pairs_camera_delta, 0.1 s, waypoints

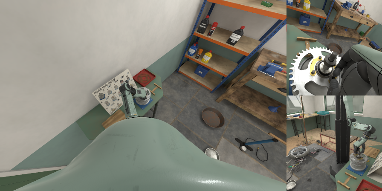R -24 10 995, -1 40 92, 99 -9 5, 1, tips 22 41 128, 24 68 130, 8 53 88, -13 48 78. Base. Head -3 58. Camera 992, 0 -53 -85

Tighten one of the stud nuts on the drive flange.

position x=-4 y=+0 z=+0 rotation rx=-0.5 ry=+19.4 rz=+30.9 grip=-1 thumb thumb_x=+1 thumb_y=+9 thumb_z=-4 index index_x=+1 index_y=-8 index_z=-4 middle middle_x=+0 middle_y=+0 middle_z=-6 ring ring_x=+0 ring_y=+0 ring_z=-6 | base forward=+0 left=+0 turn_left=+0.0 | head pan=+0.3 tilt=-0.1
